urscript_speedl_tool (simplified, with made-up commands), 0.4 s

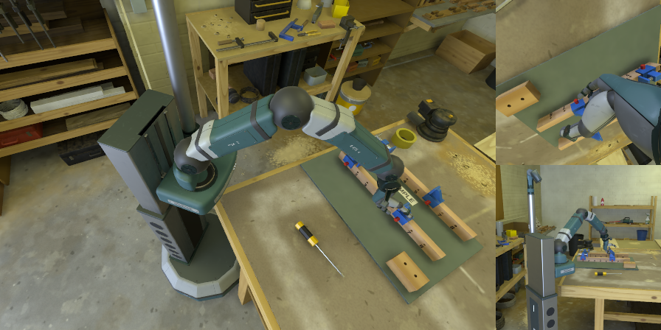R 547 747 353, 74 49 -46, -21 82 53, 47, tips 15 4 124, 15 89 125, 6 43 74. Base. Camera 915, 4 81 58, 100 -5 0

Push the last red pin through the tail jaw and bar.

speedl(in_tool([0.001, -0.010, -0.009, 0.00, 0.00, 0.00]), a=5)
rq_move(130)
set_thumb([0.000, 0.000, 0.000])
set_index([0.000, 0.000, 0.000])
set_middle([0.000, 0.000, 0.000])
set_base([0.000, 0.000, 0.000])
